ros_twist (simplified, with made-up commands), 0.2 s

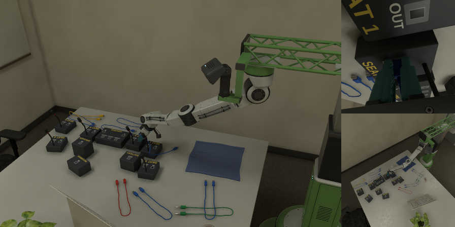R 1037 -68 67, 53 -1 -85, 3 100 0, 14. Base. Camera 149 1478 1314, 34 -79 -51, -92 -38 -3

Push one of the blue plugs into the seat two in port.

twist: {linear: {x: 0.000, y: 0.000, z: 0.000}, angular: {x: 0.00, y: 0.00, z: 0.00}}
gripper: {position: 0.034}
cmd_vel: {linear: {x: 0.000, y: 0.000}, angular: {z: 0.00}}
